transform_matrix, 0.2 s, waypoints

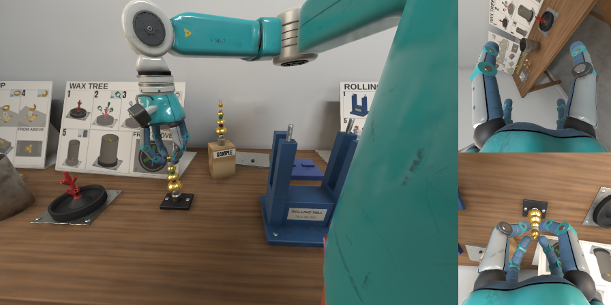R 419 -239 131, -1 1 -100, 100 -8 -1, 23, tips 0 -18 123, 18 0 123, 0 18 123, -18 0 124. L 387 241 323, 62 -54 -57, -78 -49 -38, 126, tips 0 73 123, 73 0 123, 0 -73 123, -73 0 123. Base. Head -53 26. Camera 132 -73 289, 55 -71 -44, -79 -61 0
right matrix: 0.075 0.997 -0.006 0.419 0.997 -0.075 0.010 -0.239 0.009 -0.007 -1.000 0.131; gripper: 0.023; thumb: 0.000 -0.018 0.123; index: 0.018 0.000 0.123; middle: 0.000 0.018 0.123; ring: -0.018 0.000 0.124
left matrix: 0.079 -0.783 0.617 0.387 -0.682 -0.494 -0.539 0.241 0.727 -0.379 -0.573 0.323; gripper: 0.126; thumb: 0.000 0.073 0.123; index: 0.073 0.000 0.123; middle: 0.000 -0.073 0.123; ring: -0.073 0.000 0.123
base: 0.000 0.000 0.000
head: -0.918 0.455

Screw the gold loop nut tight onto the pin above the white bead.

right matrix: -0.402 0.916 -0.005 0.419 0.916 0.402 0.012 -0.238 0.014 0.000 -1.000 0.131; gripper: 0.018; thumb: 0.000 -0.013 0.123; index: 0.014 0.000 0.123; middle: 0.000 0.013 0.123; ring: -0.013 0.000 0.124
left matrix: 0.078 -0.782 0.618 0.387 -0.683 -0.494 -0.539 0.241 0.727 -0.380 -0.572 0.323
